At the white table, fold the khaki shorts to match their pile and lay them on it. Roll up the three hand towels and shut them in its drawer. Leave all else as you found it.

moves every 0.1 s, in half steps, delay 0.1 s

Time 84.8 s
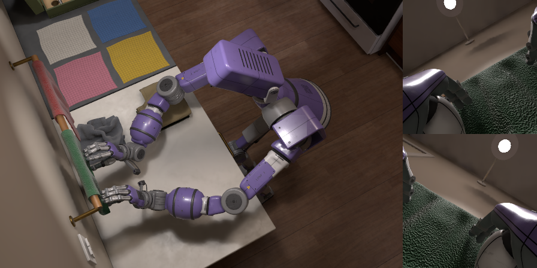C564 R404826378420476444521403511075t515507624i521601626m504593625r487593622e470848467 L421826346409476466479597489068t515492624i521409625m504408625r488406622e532850352

R500506500t500504500m500495500r500495500 L501506502t500495500i500505500m500505500r500505500
R500506500t500504500m500495500r500495500 L501506502i500505500m500505500r500505500
R503506501t500504500m500495500r500495500 L503506501t500497500i500505500m500505500r500505500
R503506501t500503500m500495500r500495500 L502508499t500497500i500505500m500505500r500505500
R501506502t500503500m500495500r500495500 L500508500t500497500i500505500m500505500r500505500
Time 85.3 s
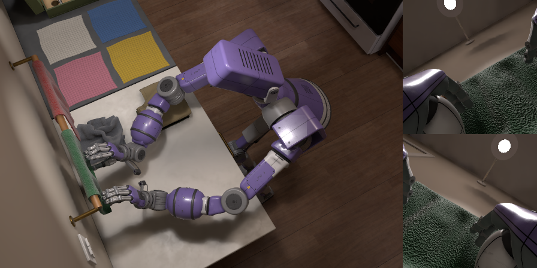C564 R405828378420476445521403511067t515513624i521604625m504585625r487585622e470849467 L421827346409476466479597489055t515486624i521417625m504415625r488414622e532851352

R500506500t500503500m500495500r500495500 L501506502t500497500i500505500m500505500r500505500
R500508500m500495500r500495500 L501506502t500497500i500505500m500505500r500505500
R503508501t500502500m500495500r500495500 L503506501t500497500i500505500m500505500r500505500
R501506502t500502500m500495500r500495500 L501508502t500497500i500505500m500505500r500505500
R501506502t500502500m500495500r500495500 L501506502t500497500i500505500m500505500r500505500
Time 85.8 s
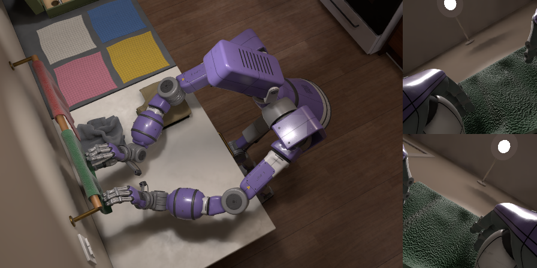C564 R405829378420476444521403511059t515516624i521604625m504577625r487577622e470850467 L421829346409476466479597489042t515481624i521424625m504423625r488422622e532851353

R500506500t500502500m500495500r500495500 L500506500t500497500i500505500m500505500r500505500
R502506499t500503500m500495500r500495500 L502506499t500497500i500505500m500505500r500505500
R503506501m500495500r500495500 L503506501t500497500i500505500m500505500r500505500
R501508502t500503500m500495500r500495500 L501506502t500497500i500505500m500505500r500505500
R499508503t500503500m500495500r500495500 L501506502t500496500i500505500m500505500r500505500
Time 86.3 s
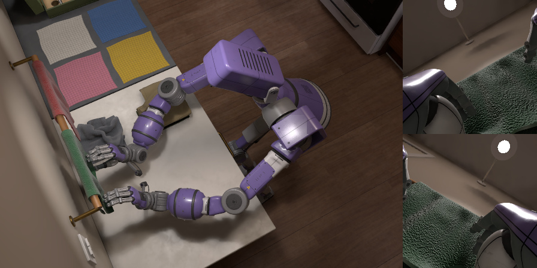C564 R405831378420476444521403511052t515520624i521604625m504570625r487569622e471850466 L422831346409476466479597489030t515477624i521432625m504431625r488430622e532852353

R500506500m500495500r500495500 L501508502t500496500i500505500m500505500r500505500
R502506499t500503500m500495500r500495500 L502506499t500496500i500505500m500505500r500505500
R503506501t500503500m500495500r500495500 L500506500t500496500i500505500m500505500r500505500
R501506502t500503500m500495500r500495500 L501508502t500496500i500506500m500505500r500505500
R501506502t500503500m500495500r500495500 L501508502t500496500i500506500m500505500r500505500
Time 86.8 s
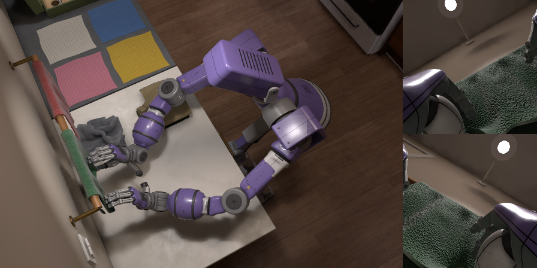C564 R406833378420476444521403511044t515524624i521604625m504562625r487561622e471851466 L422833347409476466479597489017t515472624i521440626m504439625r488438622e532853353

R500506500t500503500m500495500r500495500 L502506499t500496500i500506500m500505500r500505500
R500506500t500503500m500495500r500495500 L502506499t500496500i500506500m500505500r500505500
R501506502t500504500m500495500r500495500 L503508501t500495500i500506499m500505500r500505500
R503508501t500504500m500495500r500494500 L501506502t499495500i500507499m500505500r500505500
R503508501t500504500m500495500r500494500 L501506502t500495500m500505500r500505500
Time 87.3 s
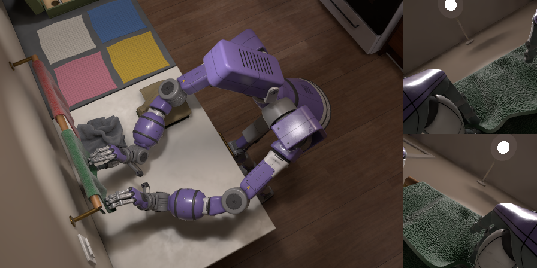C564 R406834379420476445521403511036t515528624i521604625m504554625r487554622e472852466 L422835347409476466479597489004t515466625i521448626m504446626r488445622e533854354

R502506499t500504500m500495500r500494500 L501506502t500494500m500506500r500506500
R500504500m500495500 Lt500496499i499502499m500502499r500505500
Rt500504500 L500500500t501480493i498512495m500507496
Rt500504500 Lt503465484i497521490m501512493
Rt500505500 Lt506456476i497527486m501515492
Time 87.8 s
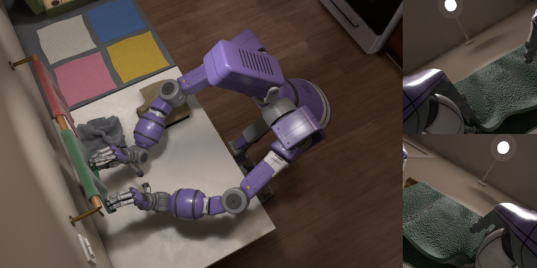C564 R406836379420476444521403511029t515533625i521604625m504549626r487547622e472852466 L423836347409476466479597489001t515464625i521449626m504448626r488452622e533854354

Rt500505500 Lt506457476
Rt500506500
Rt500507499
Rt500508499
Rt500509499
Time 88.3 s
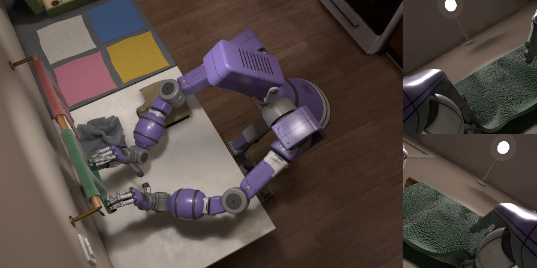C564 R406836379420476444521403511025t515537626i521604625m504550627r487547622e472852466 L423836347409476466479597489000t516464625i522448626m505449626r488453622e533854354

Rt500511496i500495501m500494497r499512501
Rt502526488i499486503m501489494r500523500
Rt505539478i499477503m502484491r500520499
Rt504539476i499477502m502483490r501511499
Rt501525484
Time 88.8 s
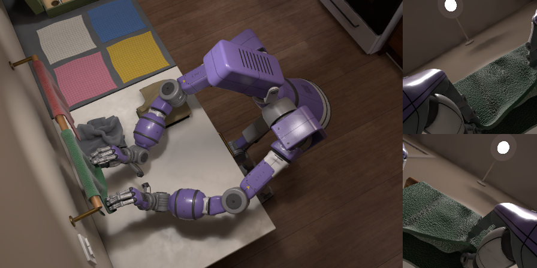C564 R406836379420476445521403511000t521566613i520584628m504543623r487568621e472852466 L423835347409476466479597489000t516464625i522448626m505449626r488453622e533854354

Rt499510494m501492495
Ri500493500
Ri501493499
Ri502484500
Ri502486500
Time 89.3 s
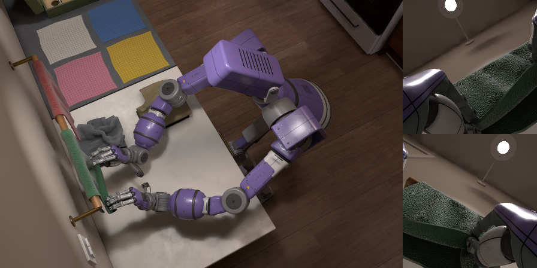C564 R406836379420476445521403511000t522569612i521584628m505540621r488568621e472852466 L423836347409476466479597489000t516464625i522448626m505449626r488453622e533854354

hold
Ri500484500
hold
hold
Ri499482499
hold
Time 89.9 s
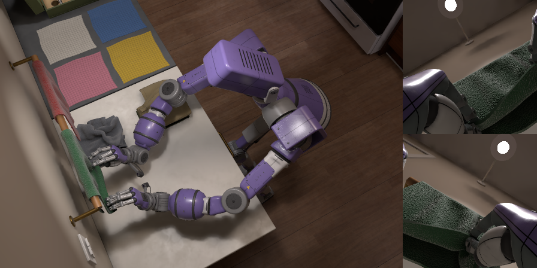C564 R406836379420476444521403511000t522568613i522582629m505538620r488568621e472852466 L423836347409476466479597489000t516464625i522448626m505449626r488453622e533854354

hold
hold
Rt496504497i500486500m500501501
Rt494487507i498510499m499504503
Rt496499500i498499500m500500501
Rt498511491i498489499m500496497
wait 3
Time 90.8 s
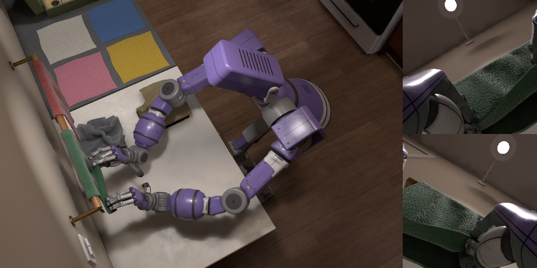C564 R406836379420476445521403511000t522566614i521581628m505539621r488568621e472852466 L423836347409476466479597489000t516464625i522448626m505449626r488453622e533854354

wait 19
R507500503 L507496503502500499500
R513498508501500497500e493496522 L516490509502500496500
R519498511503500493500 L523486513503500493500
R526496514504500492500 L528482517503500493500
R528496517504500492500 L534478518504500492500
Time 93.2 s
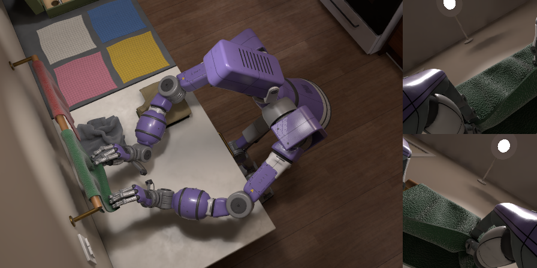C564 R411835381419481444517402509000t521566614i521581628m505539621r488568621e470852473 L428832350408481465483598491000t516464625i522448626m505449626r488453622e539855348

R528492517504500492500 L534472518506502491500
R533492517505500489500 L534470518505502489500
R534488518507500488500 L534470518507500488500
R534480518507500488500 L533468517507500488500
R532472519507500486500 L531466518506500487500e527484475
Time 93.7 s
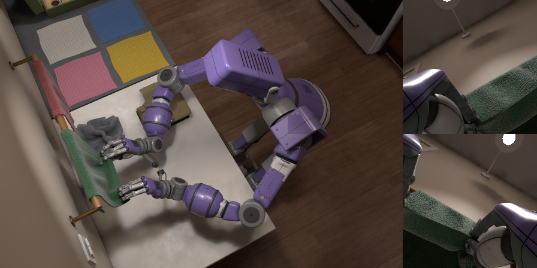C564 R419833385418491444508400504000t522566614i521581628m505539621r488568621e469853485 L436825354407492464493600497000t516464625i522449626m505449626r488453622e549854341

R533468517507498486500 L531466518507500486500
R533462517507498486500e492480534 L530466516507500486500
R534458518507500486500e491474530 L529462514507500486500
R531456518507500486500 L526462514509500484500
R527458515507500486500 L524462515509500484500
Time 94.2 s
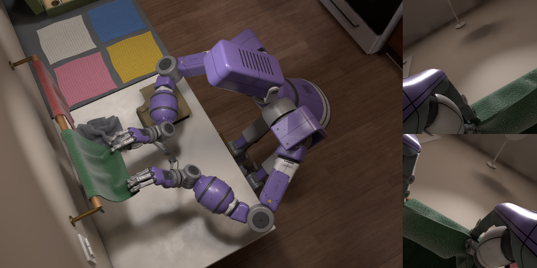C564 R428823390418507443494400497000t522566614i521580628m505539621r488568621e467848494 L444816358407508464507600504000t516464625i521449626m505450626r488453622e554849336

R526458514508500487500 L523462513508500487500
R525458512508500487500 L522462512507500488500
R523458513506500487500 L521460510507500488500
R522460512506500487500e492468506 L520460508507500488500e498460487
R522460512507500488500e491462504 L518458509507500486500
